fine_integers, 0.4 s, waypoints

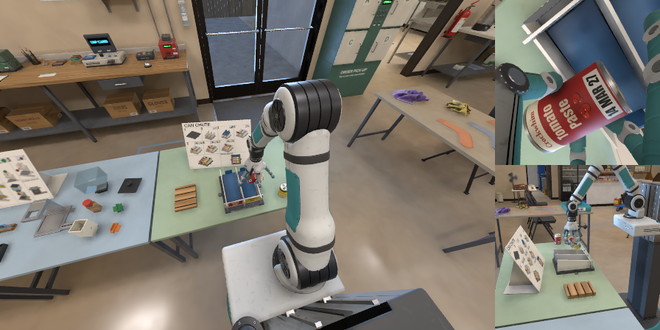R 511 -6 144, 0 -1 -100, 100 2 0, 55, tips 0 -37 147, 93 -30 144, 20 29 146, -20 28 146, -94 -30 144. Base. Camera 16 167 879, 61 -16 -77, -26 -97 0
51111,-567,14449,21939,22366,-34,5468,0,-3664,14674,9285,-3012,14407,2001,2863,14613,-1988,2813,14594,-9358,-3039,14373,0,0,0

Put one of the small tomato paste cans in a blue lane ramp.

49235,10350,14288,22182,22191,24,4007,0,-2574,14317,9285,-3012,14307,1901,2063,14413,-1988,2013,14394,-9458,-3039,14273,0,1,2
